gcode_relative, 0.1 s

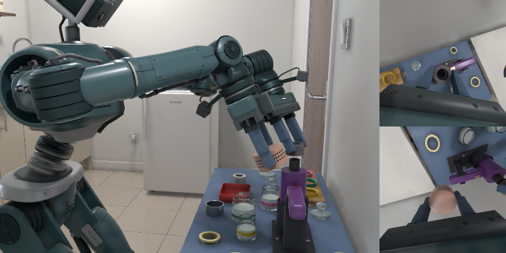R 555 -286 229, 45 -5 -89, 9 100 -1, 56. L 614 -113 210, 45 -27 -85, -53 -85 -1, 40. Base. Camera 544 -1045 435, -18 96 -20, 98 18 0

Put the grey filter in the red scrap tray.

T1 G91 G1 X0.0 Y0.0 Z0.0 A0.0 B0.0 C0.0 S46.9
T2 G91 G1 X-1.4 Y1.8 Z0.3 A0.0 B0.0 C0.0 S38.4
